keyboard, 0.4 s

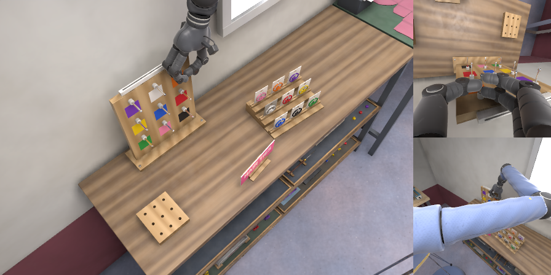R -107 773 726, -29 94 -18, -71 -34 -62, 0, tips 0 -11 159, 15 9 160, -15 8 160. Base. Camera 1069, -4 83 55, 100 5 0

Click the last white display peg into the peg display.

> a3 w2 middle 0 -1 -2
